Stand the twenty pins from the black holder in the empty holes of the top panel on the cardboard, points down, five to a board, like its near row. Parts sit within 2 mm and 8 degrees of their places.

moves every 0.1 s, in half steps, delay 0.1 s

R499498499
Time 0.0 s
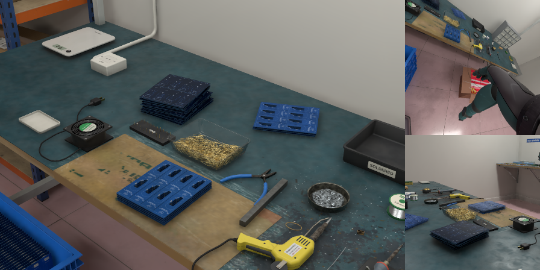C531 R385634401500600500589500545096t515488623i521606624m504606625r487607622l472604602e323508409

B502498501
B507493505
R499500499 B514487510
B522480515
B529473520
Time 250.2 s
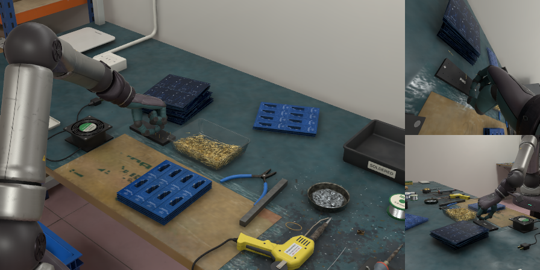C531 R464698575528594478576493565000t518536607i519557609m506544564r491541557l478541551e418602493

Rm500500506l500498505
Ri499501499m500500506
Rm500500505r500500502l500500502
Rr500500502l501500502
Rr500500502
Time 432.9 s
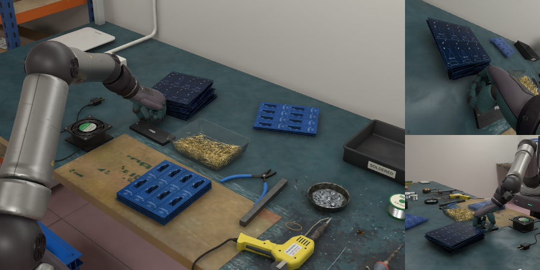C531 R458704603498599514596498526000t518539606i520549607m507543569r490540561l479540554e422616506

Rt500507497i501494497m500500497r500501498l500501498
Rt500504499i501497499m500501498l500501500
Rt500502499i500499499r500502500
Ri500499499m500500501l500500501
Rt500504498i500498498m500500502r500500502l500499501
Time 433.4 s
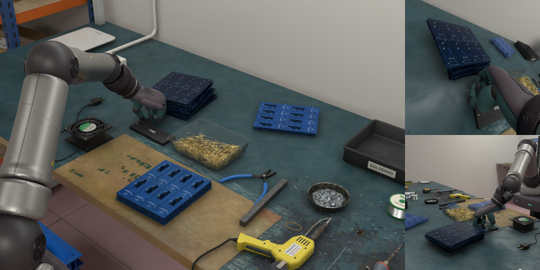C531 R458704603498599514596498526000t518539606i519550607m507544566r490541559l479541554e422616506

Rt500506498i501496498l500499501
hold
Rt500507497i501495497
hold
Ri501494496r499501499
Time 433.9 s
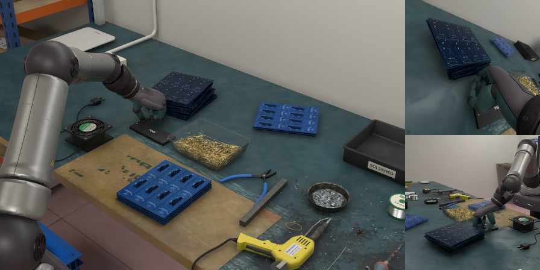C531 R458704603498599514596498526000t518539606i520550607m507544568r491541561l478540555e422616506

Rt501508496m500500499
R501498497i501493496l500501499
R500494500t501509496r500500499
R500488500t501510495i502492495m500500499
R500482500r500500499
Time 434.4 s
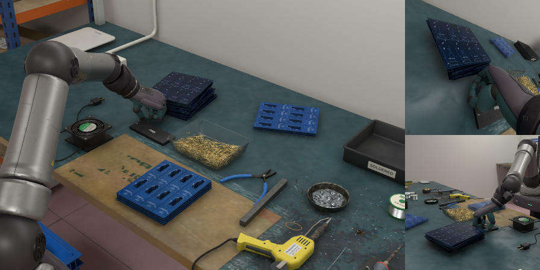C531 R458703603498599514596498526000t518540606i519550607m507544567r490542560l478541554e422616506

R499482498t501511494i502491494m500500499l501500499
Rm500500499r500501499
R499494498t501512493i502490493m500500499r500501499
Rt500507496i501494496m500500497r500501497l500501498
Rt500501498i501499499
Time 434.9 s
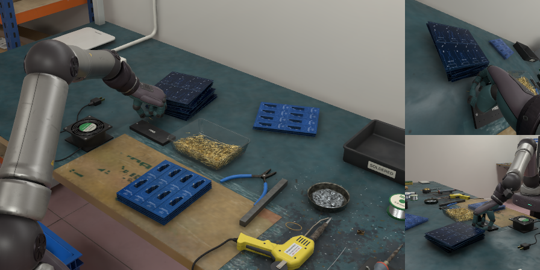C531 R458701603498599514596498526000t518540606i521550607m507544564r490543557l478541552e422615505

Rt500500499i500500499
Ri499501500m500500501r500500501l500500501
Rm500500503r500499503l501499502
Rm500500503l501499503
Rm500500503r500499502
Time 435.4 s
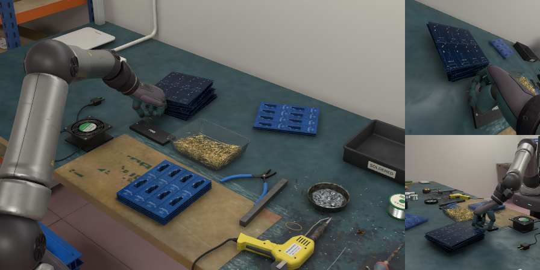C531 R458701603498599514596498527000t518539606i520551607m507544566r490542559l479541553e422615505

R499500498500504500500
R499500498500508500500t500499500i500502500m500499504r500500502l501499502e503510507
R497502499500512500500t500497501i499506501m499500505r500500504l501498503
R499504498500514500500t500496501i499507501m499500506l500499503
R497504499500512500500i499505500l500499502
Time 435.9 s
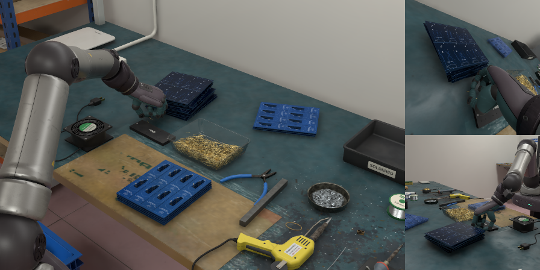C531 R458702603499599514598498521000t517537606i520557608m506544572r490541563l479539557e422617506

R499502498500508500500t500499500i499502500m500500502r500500502l500500502
R499498498
hold
Rr500499501l500500501
hold
Rr500499501
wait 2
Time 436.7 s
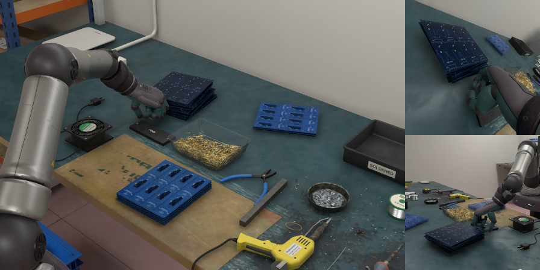C531 R458702603499599514598498517001t518536606i519559608m506544574r490540566l479539560e421618507

hold
R501502497
R501504497
R501506497
R501506497
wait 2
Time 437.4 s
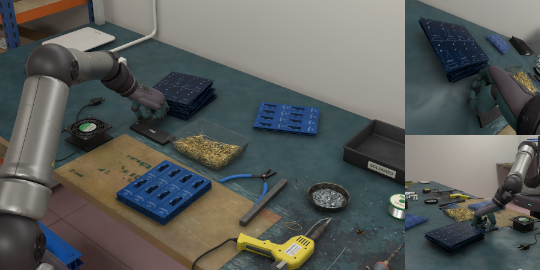C531 R458704603499599514598498517001t518536606i519559608m506544574r490540566l479539560e421618507

Ri500499500
Rt500502499i500497499m500500499r500500499l500500499
Rt500504498i500496498m500500497r500500497l501500497
Rt500502499i500498499
Rt500499501i500501501m500500501r500500501l500500501
Rl500500502
hold
Ri500501500m500500501
hold
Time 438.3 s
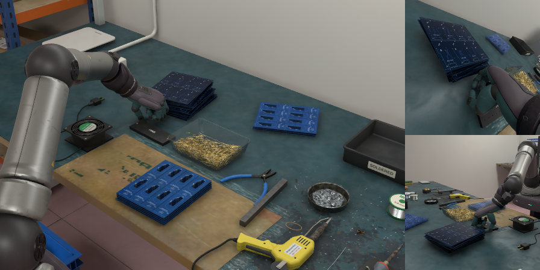C531 R458704603499599514598498517000t517537606i519558608m506544574r490540566l479539559e421618507

R499500498
hold
Rt500499501
hold
hold
hold
Rt500498501
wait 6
Rt500497502
R499502498
Ri499500500
hold
hold
hold
hold
Rt500503501i500495500
hold
Rt500504500
Ri500496500
R503502497t500503500
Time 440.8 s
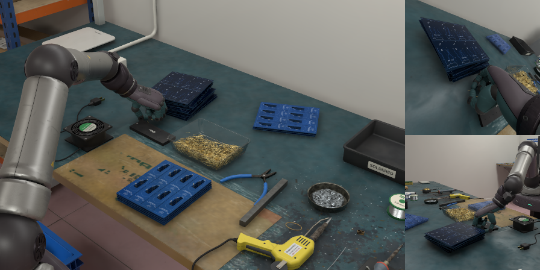C531 R457704603499599514598498517000t517540606i519553608m506543574r490540566l479539559e421618507

Rt500503500i500501500
Rt501501499i501497498
Rt502507496i502492495m500500498r500501498l500501498
Rt502512492i503487491m500500497r500500497l501500497
Rt502513492i502486491m500500497l501500497
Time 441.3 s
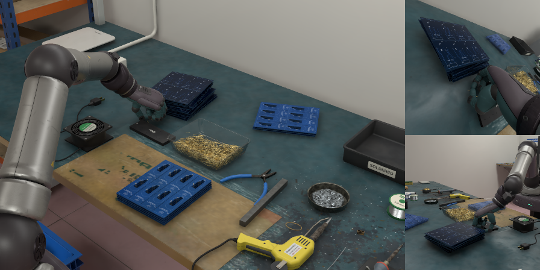C531 R458704603499599514598498517000t518542605i521551607m506544572r490541564l479539558e421618507

Rt502512493i501488492m500500497r500500497l501500498
Ri503487492m500500497r500500497l500500498
Rt503513492m500500497l500500498
Rm500500497r500500497l500500498
Ri503487491m500500497l500501498
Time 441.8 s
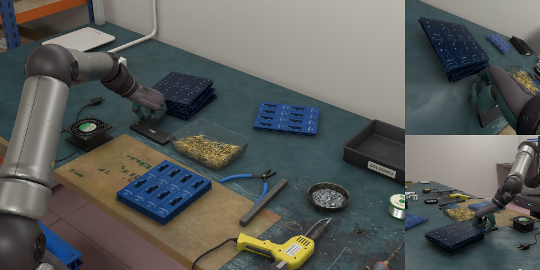C531 R458704603499599514598498517000t517542605i519551607m506544568r491540560l479539554e421618507

Rm500500497r500501497l500501498
Rm500500497l500501498
Rr499501498
Rm500501498r499501499l500501499
hold
Rr500502499l500501499
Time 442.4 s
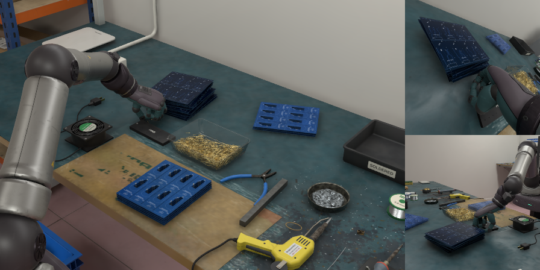C531 R458704603499599514598498517000t517542605i519551607m506545563r490542556l478542551e421618507

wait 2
R501496497
R501492497
R501484497
R501480497
R499482498
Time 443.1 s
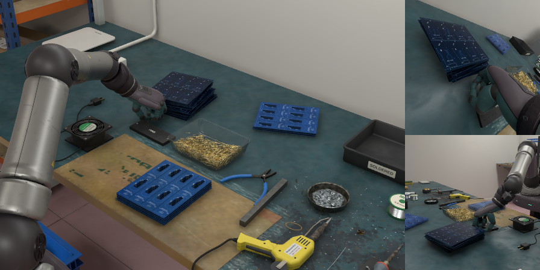C531 R458703603499599514598498517000t517542605i519551607m506545563r490543556l478542551e421618507

hold
hold
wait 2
Rt502510495i502490494m500501498r500501498l500501499
Rt501504498i501495497m500501497l500501498
Rt501499500i501499500
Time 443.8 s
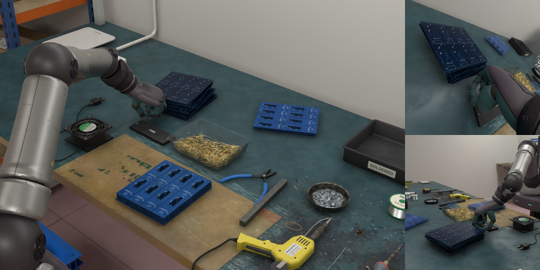C531 R458701603499599514598498517000t517542605i519551607m506546561r490544555l478543549e421617507

Rm500499502r500499501l501499502
Ri501500499m500499505r500499504l501498504
Ri500500499m500499506r500498504l501498504
Rr500499503l500499503
R499496496499496498500m500499503r500499502
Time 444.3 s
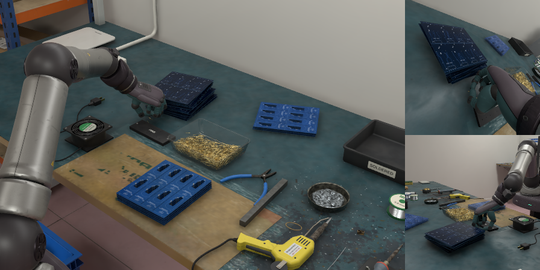C531 R458701603499599514598498517000t517540605i520552607m506544566r490542558l479541553e421617507

R496494495497492497500i500498499
R490492491492484497500l501500501
R483492489490478495500r500500501
R477492485487470494500
R473494485486464492500
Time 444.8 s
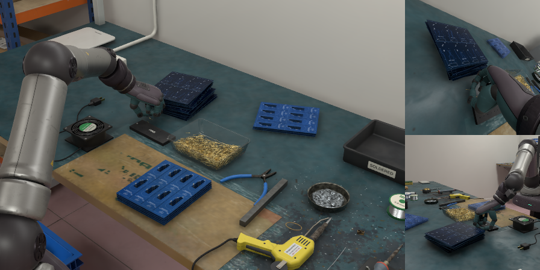C531 R456700602501600509596497527000t517540605i520552607m506544568r490541560l479540554e421615505

R472496483484462493500
R471498481484462491500t500502500
R471502481482462492500
R472506483484462491500
R475508486484466493500
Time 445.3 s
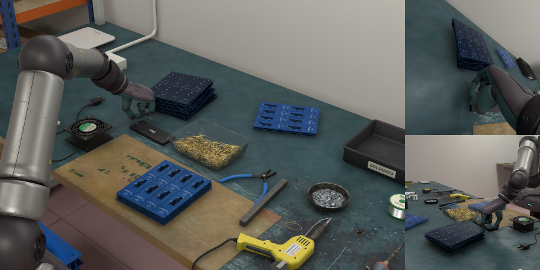C531 R449701598507600497583496556000t517540606i520552607m506544568r490541560l479540555e420611502

R483512489487472494500
R489510494492480497500
R496508495495486498500
R499504496
hold
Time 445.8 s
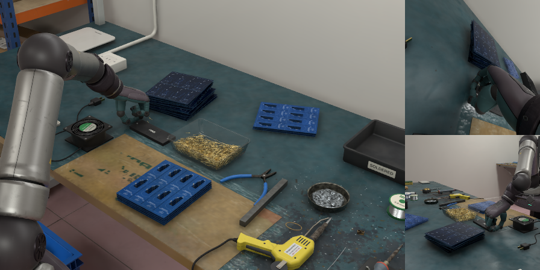C531 R447703596511599491573498568000t517540606i520552607m506544568r490541560l479540555e421610501

hold
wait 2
R504498494
R507498491
R509498490
R509496490
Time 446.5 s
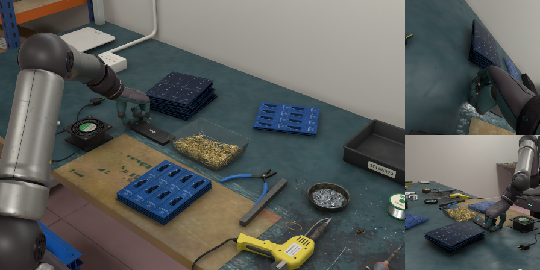C531 R448703596511599491573498568000t517540606i520552607m506544568r490541560l479540555e421610501

R509498490
R512498487t501506497i501494497
R514498486t501511493i502489493r499500499
R515500483t501514491i502486490m500501498r499501498l500501498
R501498497500500500500t501515491m500500497r500501497
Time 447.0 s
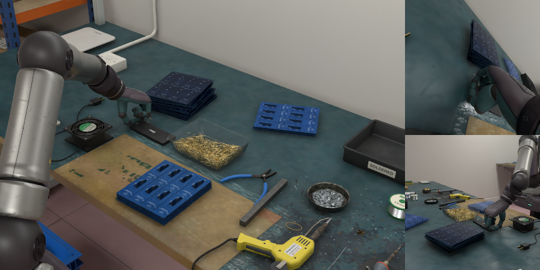C531 R448702595511599492572498569000t518541605i520551607m506544567r490542559l479541553e421608499

R501504497m500500497
Rt502514492m500501497r500501498l500500498
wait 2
Rr500500499l500501499
R503504497
R500502500
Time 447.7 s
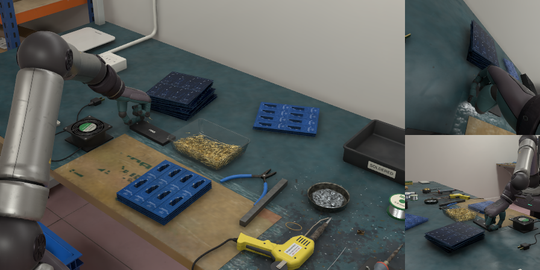C531 R448702595511599492572498569000t518542605i519551607m506545563r490543556l478542551e421609500

R495502504497502499500
R493502505490500491500
R493502505480496482500
R495500504473494474500
R499500503470494471500
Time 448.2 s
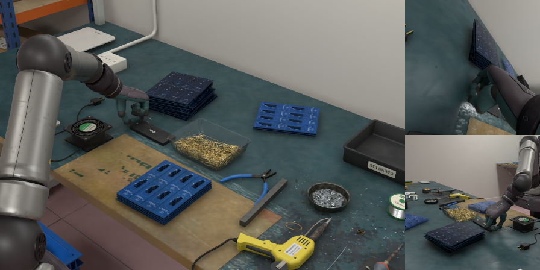C531 R448703596519597483571498570000t518542605i519551607m506545563r490543556l478542551e419613503

R498500501470494471500
R500502500471494470500t502512492i503487491m500500499r500501499
R500502500479496478500t501507495i502492494m500501497r500501498l500501498
R500504500489498487500t500502498i501497498
Rt500499500i501500500m500500499l500500499
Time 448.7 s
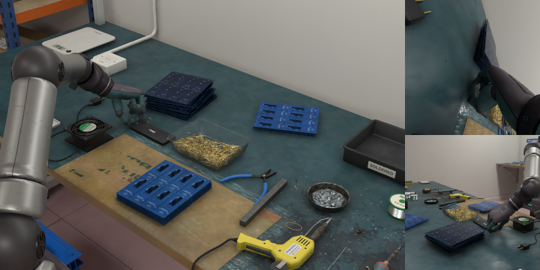C531 R448703596537587467569499573000t518541605i519551607m506546561r490544554l478543549e413621510

Rt500499500m500499503r500499502l501499502
R499504498t500499500m500498505r500498504l501498504
Ri500501500m500499505r500498504l501498504
Rm500499504r500499503l501499503
Rr500500502
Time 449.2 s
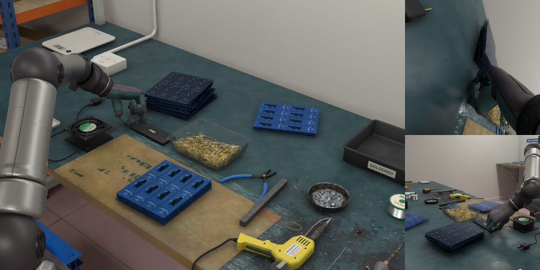C531 R449703596538586466569498573000t517539605i520551606m506544566r490542559l478541553e413621510

Rl500500501
Ri500500501m500500501l500500501
hold
Rt500501500
R497502499r500499501
R496500500
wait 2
R497500499
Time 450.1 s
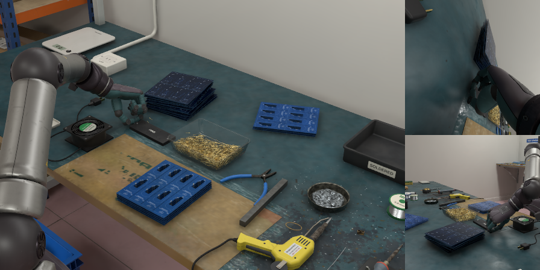C531 R448703596538586466569498573000t517539605i520551607m506544568r490541561l478541555e413621510

hold
Rt501502500i500499500
hold
hold
R499498498
hold
hold
Ri500498499
Rt500502499
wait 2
R503498497
R506498493
R509498490
R510498488
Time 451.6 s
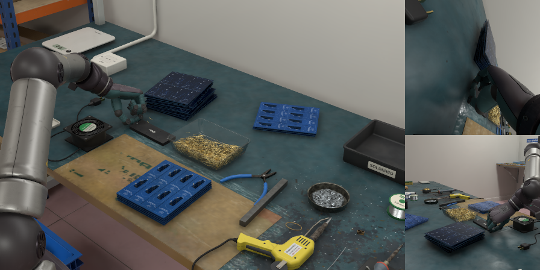C531 R448703596538586466568499573000t518540606i520551608m506544568r490541561l478541555e413621509

R508498488
R511498489
R512498487t500506497i501493496
R516498485t501512493i502488492m500500499r499501499
R519498482t501514492i502486491m500501498r500501498l500500498
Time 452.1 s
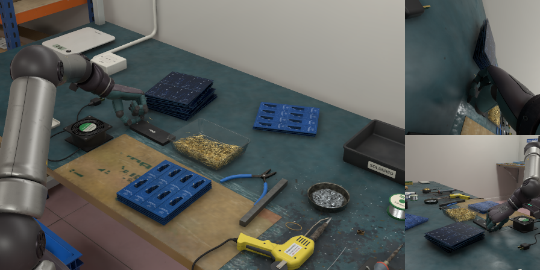C531 R449702595538587467568499573000t519541605i520551607m506544568r490541561l478541555e414619508

R501498497t501514492i502486491m500500497r500501497l500501498
Rm500500497
Rm500500497r500501498l500501498
R503498497m500501498r499501498
hold
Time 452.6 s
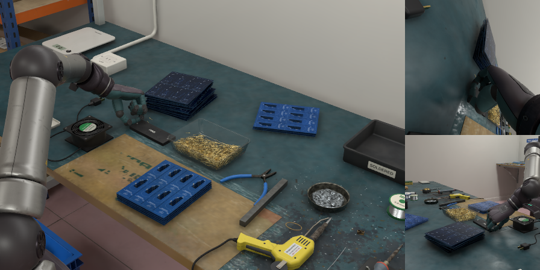C531 R449702595538586467568499573000t518541605i520551607m506544563r490543557l478542551e413620509

hold
R502496499
R497486503
R494454500
R490424495t502515491i503486490
R491432493
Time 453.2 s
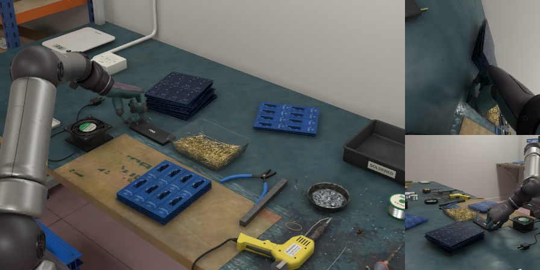C531 R449698595538586466568499573000t518541605i520551608m506545563r489543556l478542551e413618508

R495460493
hold
hold
hold
Rt501511494i502490493m500501498r500501498l500501498
Rt500505497i501495496m500501497
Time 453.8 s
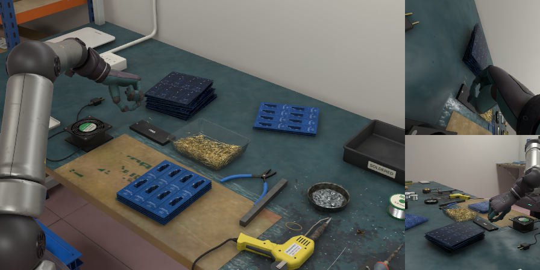C531 R448692595538586466568499573000t518541606i519551608m506545562r489543556l478542551e413616506

R499498498t500500499i501499499r500501498
Rm500499502r500500501l501499501
Ri501499499m500499505r500499503l501498503
Rm500499505r500498504l501498504
Rm500499504r500499504
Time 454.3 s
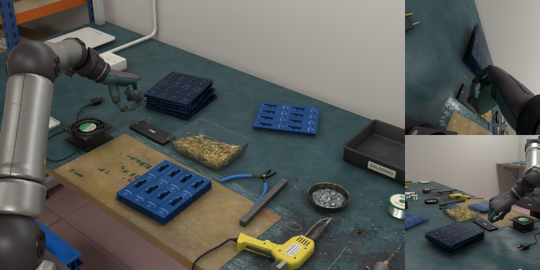C531 R447692595538586466568499573000t518540605i520552608m507545565r490542557l478541552e413616506

Rm500499503l501499502
Rr500500502
Rt503502500i500502501m500500502
Rt521510501i497523511m499498515r500498506l501500502
Rt537525495i499555512m498522549r499503535l501498514
Rt540538484i505575496m497574553r495542559l494514542
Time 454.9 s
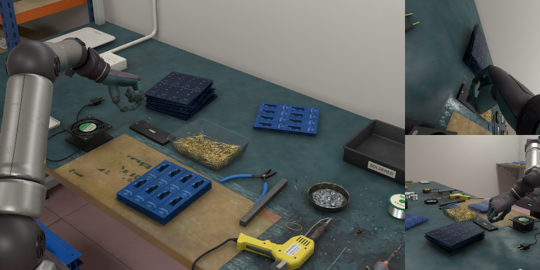C531 R447692595538586466568499573000t531545607i519565616m506541577r490540564l479540556e413616506

Rt524545473i508566478m499607518r492597535l485555545
Rt502541471i508537477m500587484r494594505l479582515
Rt490527481i504514487m501541476l486567489
Rt492512491i502502498m500509491r500514491l496527487
Rt496500503i501493508m500482513r501493505l500506495
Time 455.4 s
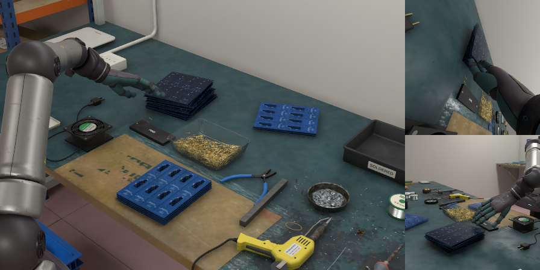C531 R447692595538586466568499573031t558601575i527643598m504651604r483638605l460617590e413616506

Rt495489512i502485514m500424520r503446517l502483511
Rt488482517i502474519m501394483r506406490l511440510
Rt479480514i501476515m501416447r506415450l517421478
Ri500485507m501464446r503455443l514441456
Rt489493503i500495501m500495474l508479459
